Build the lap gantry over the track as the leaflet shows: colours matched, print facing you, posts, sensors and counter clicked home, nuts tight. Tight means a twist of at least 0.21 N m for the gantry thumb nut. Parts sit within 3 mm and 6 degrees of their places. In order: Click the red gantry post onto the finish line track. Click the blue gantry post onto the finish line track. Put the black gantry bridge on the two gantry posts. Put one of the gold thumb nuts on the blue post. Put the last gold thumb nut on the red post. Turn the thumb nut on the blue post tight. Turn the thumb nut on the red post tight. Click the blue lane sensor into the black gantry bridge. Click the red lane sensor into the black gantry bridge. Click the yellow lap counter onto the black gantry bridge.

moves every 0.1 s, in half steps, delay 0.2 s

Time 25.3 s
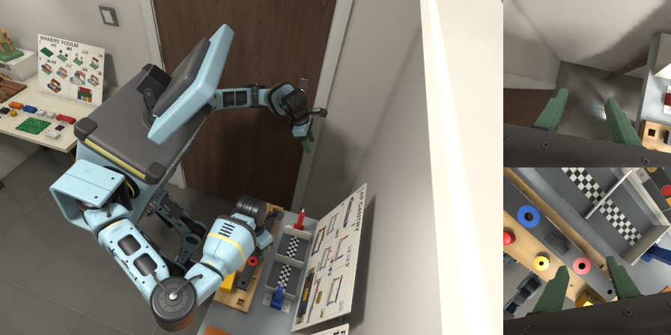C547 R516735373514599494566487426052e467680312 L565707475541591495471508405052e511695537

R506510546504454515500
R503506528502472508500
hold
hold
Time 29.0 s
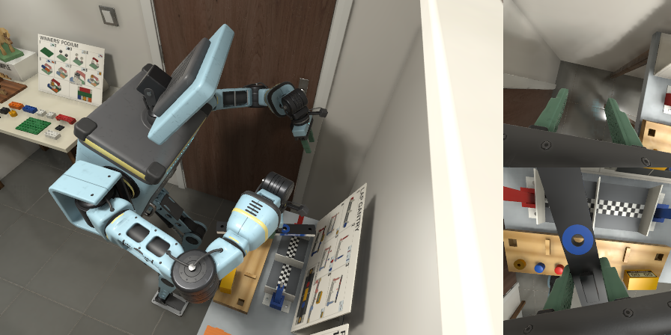C547 R525719382500600500492500400035e476672323 L565708475541591495471508405052e511695538

R520500482500576500500
R520500482500574500500
R522500482500574500500
R524500481500576500500
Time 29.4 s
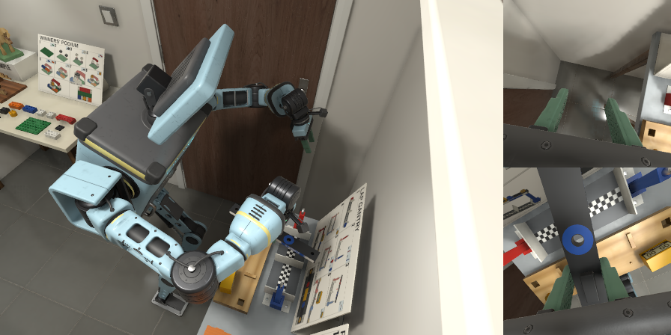C547 R529719378501600500439500421035e476672323 L565708475541591495471508405052e511695538

R525502483499576498500
R525502483499574498500e506494507
R527500485500574500500e509492512
R529498486500574500500
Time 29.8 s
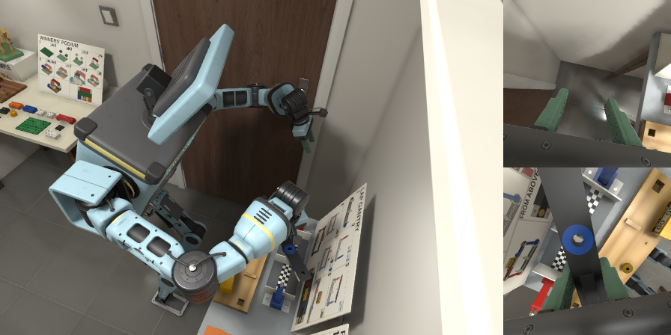C547 R534719374501600500406501467035e477672324 L565708475541591495471508405052e511695538

R526502487500564500500
R522502488500550500500
R513500494500528500500
R504498499499510498500
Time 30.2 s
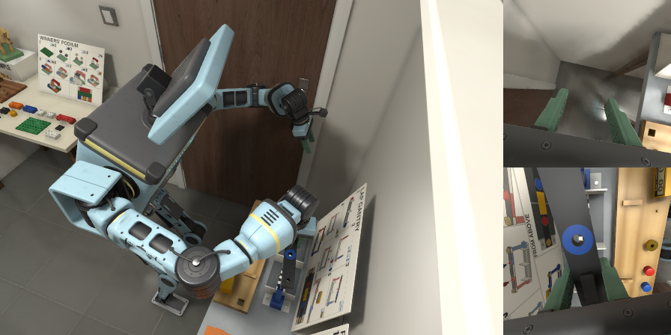C547 R540719370500600500402500520035e478671326 L565707475541591495471508405052e511695538

hold
hold
R496502501501500502500
R494506502502500501500
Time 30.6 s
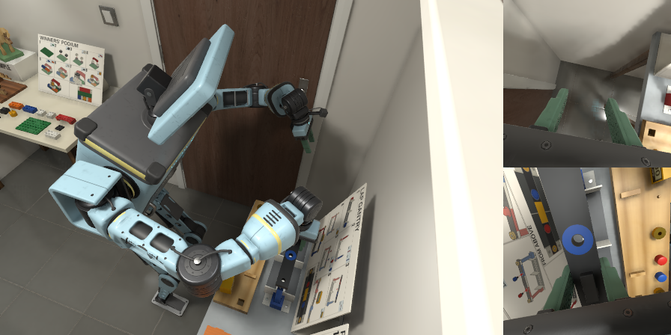C547 R542719370501600499406501533035e478671327 L565708475541591495471508405052e511695538

R496512501
R498516499
R500522500
R500526500
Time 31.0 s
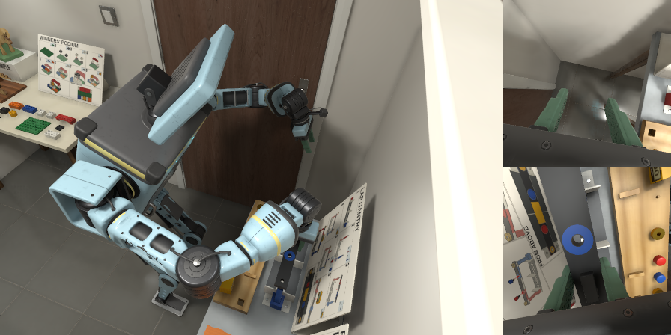C547 R541721370501600501406500533035e478672326 L565708475541591495471508405052e511695538

R500526500
R500522500
R500514500
R500508500
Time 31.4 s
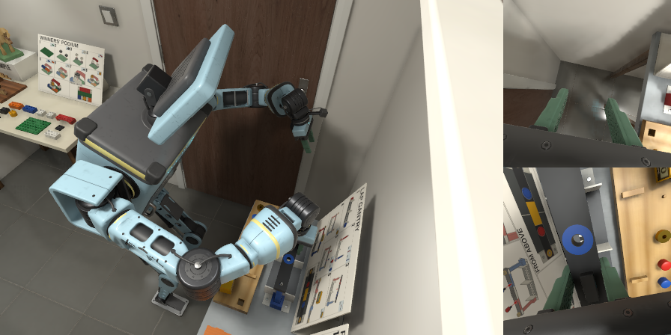C547 R541726370500600500406500533035e478675326 L565708475541591495471508405052e511695538

R500504500
hold
hold
R500504500502500501510
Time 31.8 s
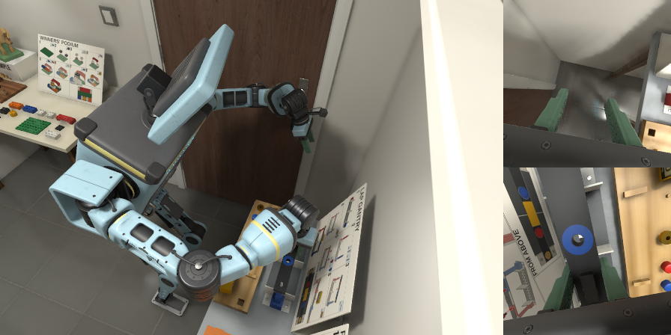C547 R541728370501600500406501533035e478676326 L565707475541591495471508405052e511695538

R500504500502500501509
hold
hold
R500482500
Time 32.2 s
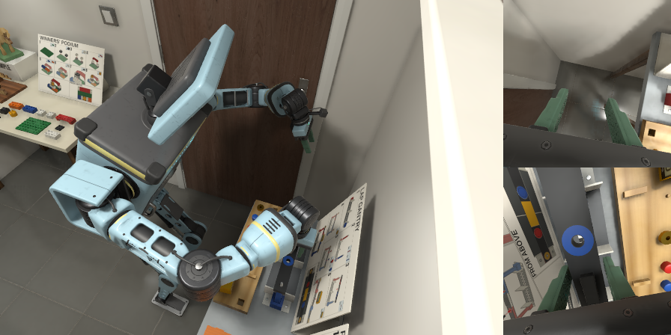C547 R541729370500600501406500533044e478676326 L565708475541591495471508405052e511695538

R500452500
R491440504498484501500
R472452510498456501500
R458474513500434500500
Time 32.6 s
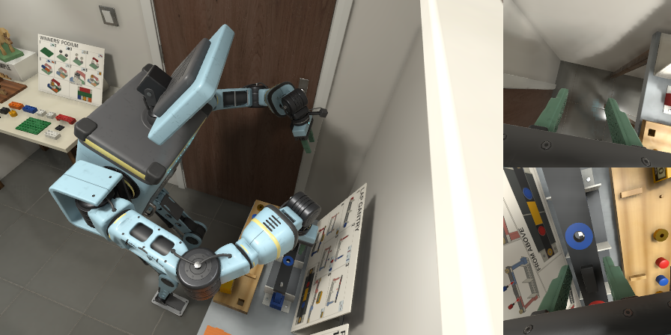C547 R541722370500600501405500532044e478674326 L565708475541591495471508405052e511695538

R454494514500424500500
R455508516500420500500
R457516518500418500500
R460520519500418500500
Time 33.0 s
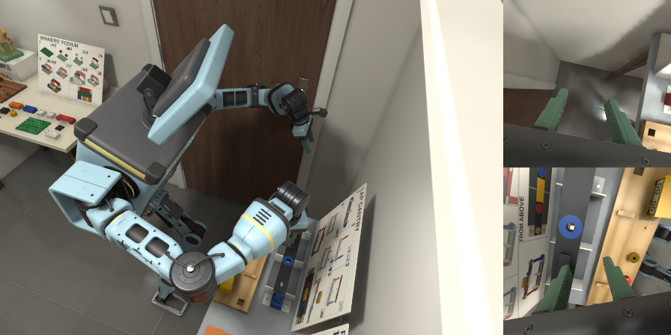C547 R532718373500600500402500482044e476671322 L565708475541591495471508405052e511695538

R460524519501420502500
R461528518501420502500e491508488
R461530518500420500500
R463530518500420500500
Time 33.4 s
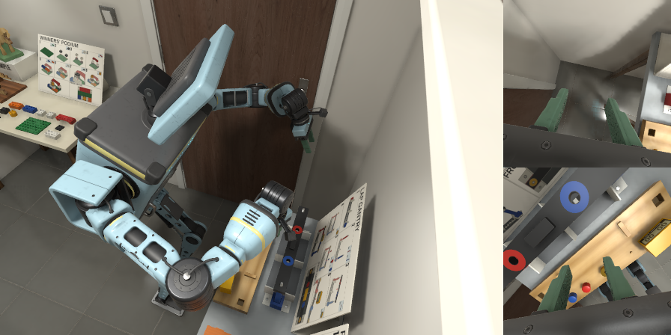C547 R523722377500600500430500428044e474674319 L565708475541591495471508405052e511695538

R463532518501418502500
R463532518500418500500
R464534520500420500500
R466534519500420500500
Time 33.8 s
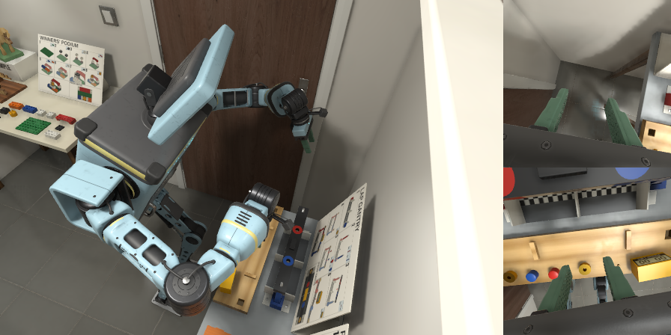C547 R515729381500600500485500401044e472677318 L565708475541591495471508405052e511695538

R466536519501418502500
R467534517501426502500
R473526513502440499500e498504499
R482516509502460499500
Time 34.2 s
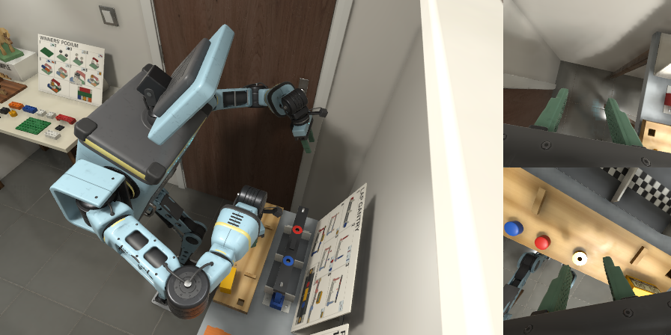C547 R507737385500600499545499411044e472681318 L565708475541591495471508405052e511695537

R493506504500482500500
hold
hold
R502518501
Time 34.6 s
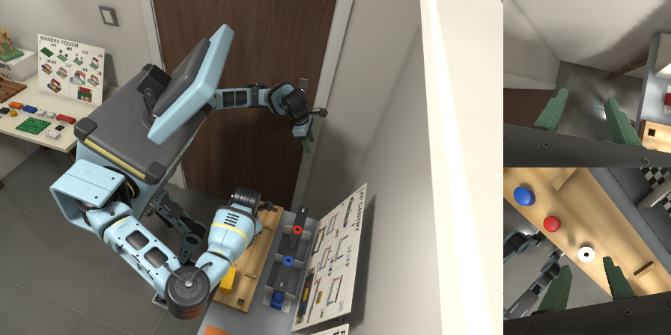C547 R504740387501600500565499424044e471682318 L565708475541591495471508405052e511695538

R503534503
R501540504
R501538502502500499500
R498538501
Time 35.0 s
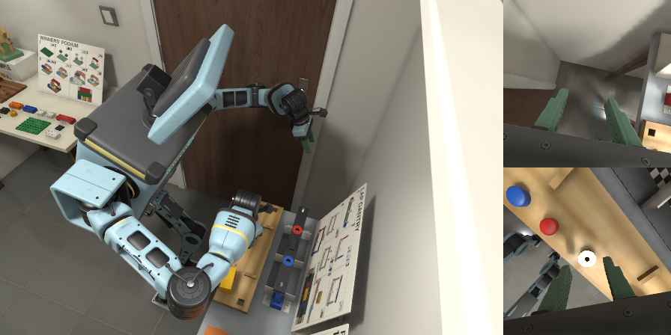C547 R505745387500600500565500424044e472684318 L565708475541591495471508405052e511695538

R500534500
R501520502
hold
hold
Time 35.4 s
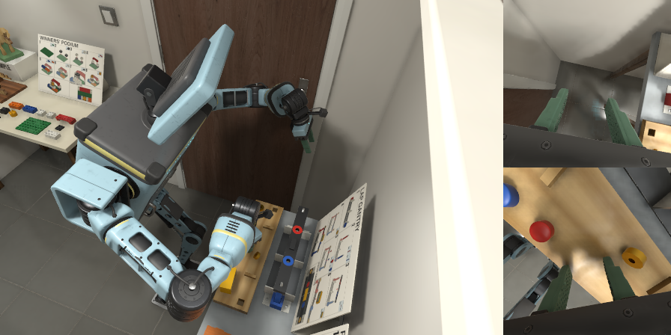C547 R504752387500600500565500424044e471688319 L565708475541591495471508405052e511695538

hold
R507488494500468500500
R513474488500434500500
R517470485500420500500
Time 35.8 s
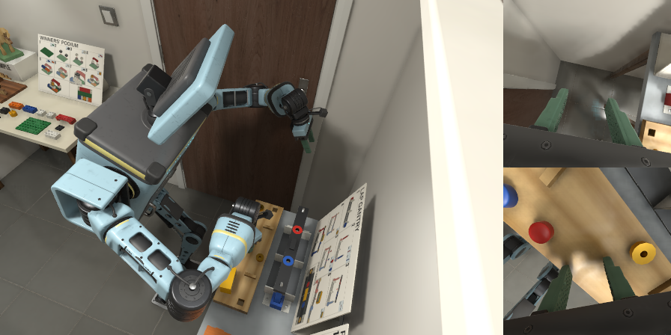C547 R505752387500600500567500426044e471689319 L565708475541591495471508405052e511695538

R516474483500418500500
R518478483500418500500
R522480482500418500500e501472496
R522482480500418500500
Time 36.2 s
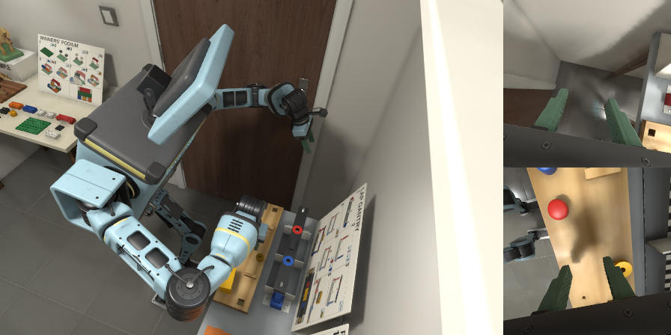C547 R508746384500600500597500477044e471684318 L565708475541591495471508405052e511695538

R523482477500418500500
R525484477500418500500
R525488479500420500500
R522492482500430500500
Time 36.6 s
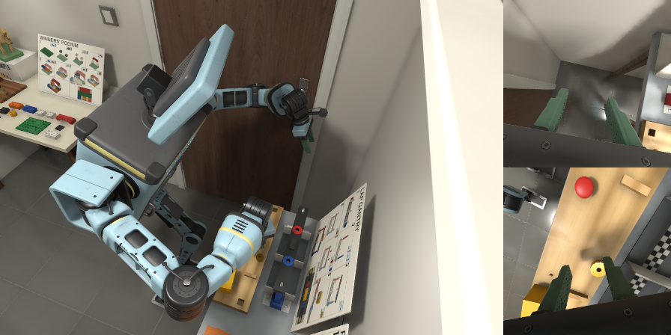C547 R513742379500600500592500538044e471679316 L565708475541591495471508405052e511695538

R518494483500444500500
R510496489500468500500
R503498497
hold
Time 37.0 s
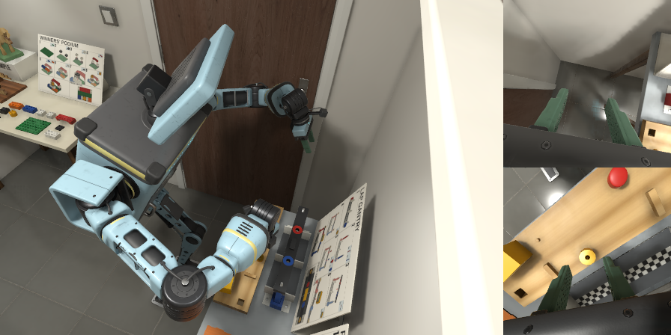C547 R518740375500600500565500576044e470677316 L565708475541591495471508405052e511695538

hold
R500526500
R501550502499498498500
R499558502
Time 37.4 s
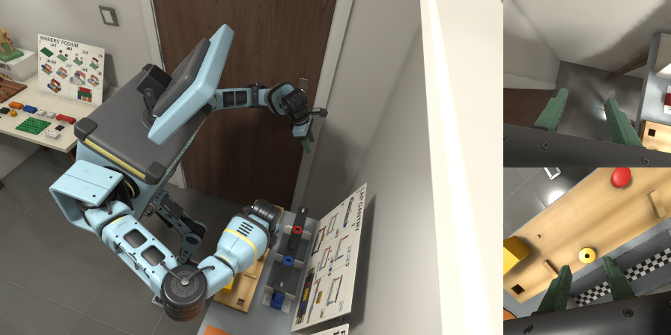C547 R518741375500600500564500577044e470677316 L565708475541591495471508405052e511695538

R500548500500500500500
R500530500
R500510500
hold
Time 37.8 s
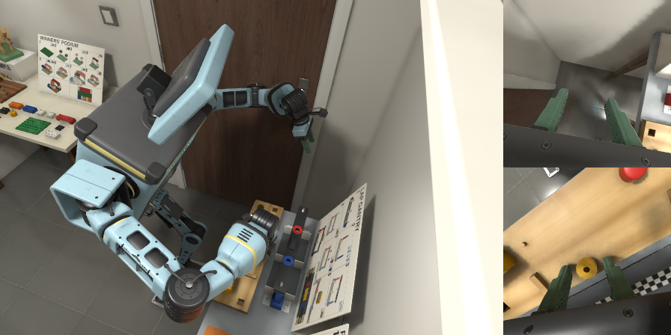C547 R518752375500600500563500578044e470683317 L565708475541591495471508405052e511695538

hold
R500500500500500500460 L500500500500500500492
R500500500500500500460
R500500500500500500461
hold
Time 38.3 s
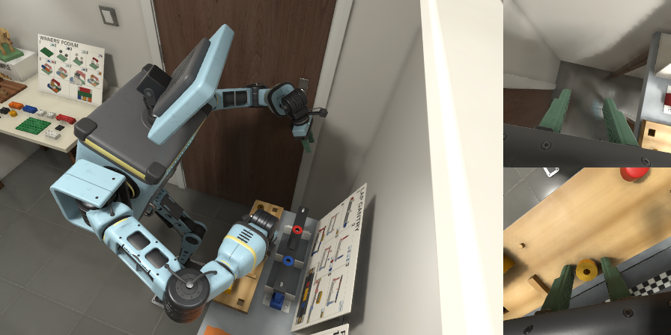C547 R518753376500600500563500578032e471683317 L565708475541591495471508405044e511695538

hold
hold
R500484500 L489508489499494504500e503496497
R499456498 L467522469494484510500e508492492
R505432486500492500500 L448534452491476515500e513488488
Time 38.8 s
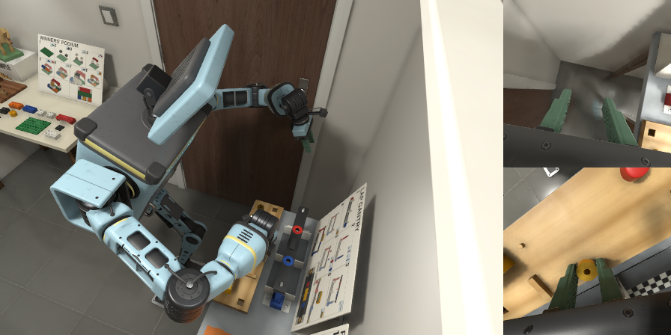C547 R518752376500600500563500578026e471683317 L565708475541591495471508405044e511695538

R514418467500478500500 L437542442490472517500e518486481
R520414451500466500500 L434542439491468519500e522484474
R525420440498460501500 L434542437492466519500e525482469
R528426433498456501500 L434544437492466519500e526486464
